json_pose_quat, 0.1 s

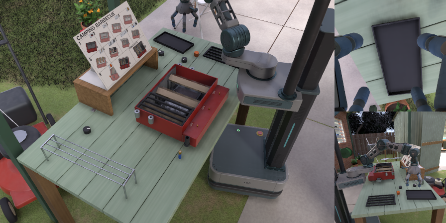R 537 -419 159, -1 0 -100, 99 14 -1, 113, tips 0 -67 158, 66 0 157, 0 66 157, -66 0 157. Base. Camera 294 1326 1167, 14 -68 -72, -98 -19 -1
{"arm": {"position": [0.537, -0.419, 0.159], "rotation": [0.004, -0.657, -0.754, 0.003], "gripper": 0.113, "thumb": [0.000, -0.067, 0.158], "index": [0.066, 0.000, 0.157], "middle": [0.000, 0.066, 0.157], "ring": [-0.066, 0.000, 0.157]}, "base": [0.000, 0.000, 0.000]}

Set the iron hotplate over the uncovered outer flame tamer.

{"arm": {"position": [0.584, -0.429, 0.148], "rotation": [0.000, -0.616, -0.787, 0.001], "gripper": 0.114}}
